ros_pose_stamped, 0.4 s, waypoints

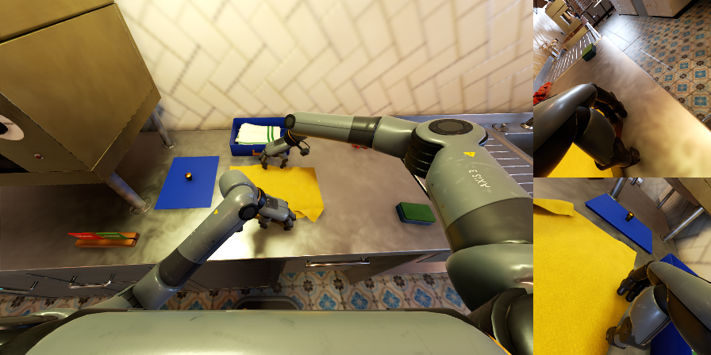R 625 -30 916, 0 0 -100, 8 100 0, 51, tips 15 12 123, 27 80 124, 6 80 124, -13 40 67. L 363 -29 918, 1 0 -100, -2 100 0, 52, tips 18 -13 124, 27 -80 124, 6 -82 125, -13 -41 67. Base. Head 0 52. Camera 123 0 1466, 62 0 -78, 0 -100 0
right_pose: {position: {x: 0.6249, y: -0.0299, z: 0.9162}, orientation: {x: -0.042, y: -0.999, z: -0.001, w: 0.000}}
right_gripper: {position: 0.0512}
right_thumb: {thumb_x: 0.0154, thumb_y: 0.0122, thumb_z: 0.1228}
right_index: {index_x: 0.0266, index_y: 0.0799, index_z: 0.1243}
right_middle: {middle_x: 0.0056, middle_y: 0.0799, middle_z: 0.1241}
right_ring: {ring_x: -0.0131, ring_y: 0.0404, ring_z: 0.0666}
left_pose: {position: {x: 0.3627, y: -0.0293, z: 0.9180}, orientation: {x: -0.009, y: 1.000, z: 0.000, w: 0.004}}
left_gripper: {position: 0.0517}
left_thumb: {thumb_x: 0.0181, thumb_y: -0.0131, thumb_z: 0.1238}
left_index: {index_x: 0.0266, index_y: -0.0803, index_z: 0.1243}
left_middle: {middle_x: 0.0056, middle_y: -0.0823, middle_z: 0.1250}
left_ring: {ring_x: -0.0131, ring_y: -0.0407, ring_z: 0.0668}
base: {forward: 0.0000, left: 0.0000, turn_left: 0.000}
head: {pan: -0.001, tilt: 0.899}

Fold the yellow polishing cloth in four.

right_pose: {position: {x: 0.6262, y: -0.0311, z: 0.9104}, orientation: {x: -0.042, y: -0.999, z: 0.003, w: 0.003}}
right_gripper: {position: 0.0525}
right_thumb: {thumb_x: 0.0160, thumb_y: 0.0132, thumb_z: 0.1239}
right_index: {index_x: 0.0266, index_y: 0.0800, index_z: 0.1253}
right_middle: {middle_x: 0.0056, middle_y: 0.0836, middle_z: 0.1256}
right_ring: {ring_x: -0.0132, ring_y: 0.0404, ring_z: 0.0667}
left_pose: {position: {x: 0.3755, y: -0.0282, z: 0.9495}, orientation: {x: -0.039, y: 0.999, z: 0.003, w: -0.003}}
left_gripper: {position: 0.0510}
left_thumb: {thumb_x: 0.0170, thumb_y: -0.0131, thumb_z: 0.1238}
left_middle: {middle_x: 0.0056, middle_y: -0.0802, middle_z: 0.1246}
left_ring: {ring_x: -0.0134, ring_y: -0.0407, ring_z: 0.0669}
